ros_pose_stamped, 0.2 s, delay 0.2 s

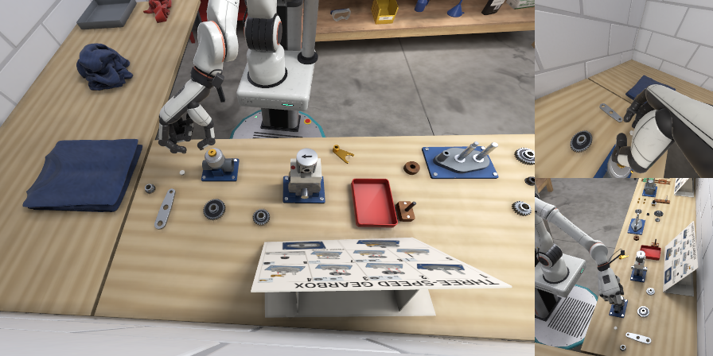R 567 -108 163, 37 11 -92, 40 -92 5, 16, tips 24 40 154, 24 93 157, 9 62 105, -14 57 94, -31 56 84. Camera 921 226 721, -46 -16 -87, -19 98 -8
pose: {position: {x: 0.5668, y: -0.1076, z: 0.1629}, orientation: {x: -0.959, y: -0.204, z: -0.196, w: 0.018}}
gripper: {position: 0.0157}
thumb: {thumb_x: 0.0241, thumb_y: 0.0404, thumb_z: 0.1544}
index: {index_x: 0.0242, index_y: 0.0926, index_z: 0.1567}
middle: {middle_x: 0.0092, middle_y: 0.0621, middle_z: 0.1051}
ring: {ring_x: -0.0138, ring_y: 0.0572, ring_z: 0.0940}
little: {little_x: -0.0307, little_y: 0.0558, little_z: 0.0843}

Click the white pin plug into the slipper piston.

pose: {position: {x: 0.5617, y: -0.1913, z: 0.1209}, orientation: {x: -0.968, y: -0.241, z: -0.066, w: 0.006}}
gripper: {position: 0.0155}
thumb: {thumb_x: 0.0242, thumb_y: 0.0402, thumb_z: 0.1548}
index: {index_x: 0.0240, index_y: 0.0926, index_z: 0.1566}
middle: {middle_x: 0.0091, middle_y: 0.0621, middle_z: 0.1052}
ring: {ring_x: -0.0140, ring_y: 0.0576, ring_z: 0.0932}
little: {little_x: -0.0304, little_y: 0.0558, little_z: 0.0844}
